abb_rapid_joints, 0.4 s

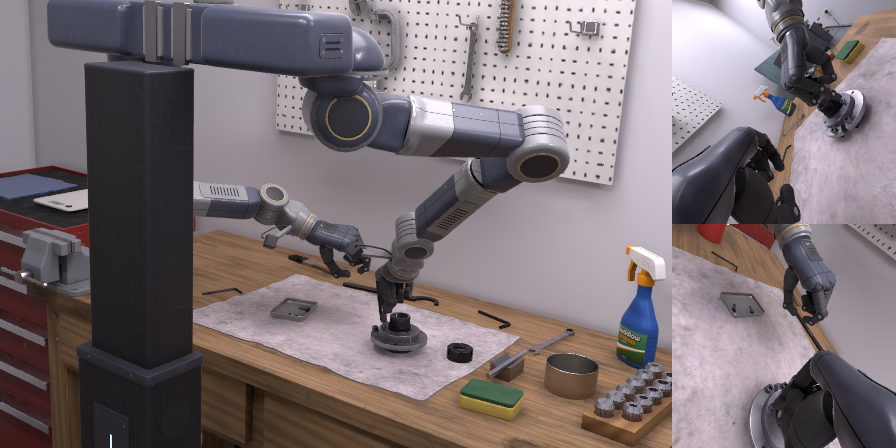R joints 42 79 -139 102 -1 -22 86, 411 -97 72, 5 5 -100, 70 71 7, 0, tips 21 44 81, 18 48 125, 6 44 75, -10 40 66, -22 39 60. L joints 57 34 -90 81 91 -38 -87, 503 39 101, 40 -32 -86, -15 90 -40, 9, tips 18 -30 106, 18 -64 108, 6 -44 74, -10 -40 66, -21 -39 60. Torso joints 789. Base. Camera -932 -956 677, 78 57 -26, 60 -80 4
T_ROB_R: MoveAbsJ [42.4,79.5,-138.8,102.4,-1.5,-21.9,85.7], vmax, fine, tool0;
T_ROB_R: g_MoveTo 0.0;
T_ROB_R: Set_thumb [21.4,44.4,80.6];
T_ROB_R: Set_index [17.5,47.9,124.6];
T_ROB_R: Set_middle [5.7,44.0,74.6];
T_ROB_R: Set_ring [-10.0,39.9,66.0];
T_ROB_R: Set_little [-22.4,39.0,59.8];
T_ROB_L: MoveAbsJ [56.8,34.5,-90.2,81.1,90.7,-38.0,-87.0], vmax, fine, tool0;
T_ROB_L: g_MoveTo 8.6;
T_ROB_L: Set_thumb [18.1,-30.1,106.1];
T_ROB_L: Set_index [17.8,-63.7,107.6];
T_ROB_L: Set_middle [6.2,-43.8,74.4];
T_ROB_L: Set_ring [-9.9,-39.9,65.9];
T_ROB_L: Set_little [-21.0,-38.9,59.7];
Set_torso [789.2];
Set_base [0.0,0.0,0.0];

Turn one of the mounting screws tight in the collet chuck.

T_ROB_R: MoveAbsJ [32.8,84.9,-138.1,80.7,-17.0,31.5,72.2], vmax, fine, tool0;
T_ROB_R: Set_thumb [21.2,44.8,81.0];
T_ROB_R: Set_index [17.5,48.0,124.8];
T_ROB_R: Set_middle [5.7,44.0,74.5];
T_ROB_R: Set_ring [-10.0,39.9,65.9];
T_ROB_R: Set_little [-22.4,39.0,59.7];
T_ROB_L: MoveAbsJ [56.9,34.4,-90.1,81.3,90.4,-38.2,-86.8], vmax, fine, tool0;
T_ROB_L: g_MoveTo 8.5;
T_ROB_L: Set_thumb [18.2,-30.9,106.1];
T_ROB_L: Set_index [17.8,-63.5,107.5];
T_ROB_L: Set_middle [6.2,-43.1,73.7];
T_ROB_L: Set_ring [-10.0,-40.2,65.1];
T_ROB_L: Set_little [-20.7,-38.8,59.8];
Set_torso [788.1];
